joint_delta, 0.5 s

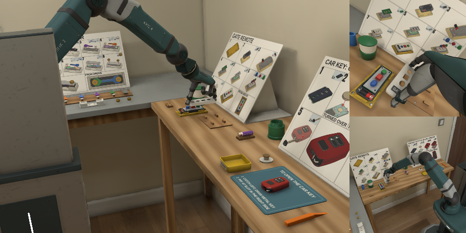R joints 68 40 90 11 26, 337 -609 67, 27 2 -96, 3 -100 -2, 67, tips 14 -10 124, 15 98 125, 6 45 63. Torso joints 549. Base. Camera -1067 -126 514, 91 -24 -32, -28 -96 -7

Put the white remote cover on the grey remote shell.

R445528473499504485t500508502i500492501m500500500 B500500500
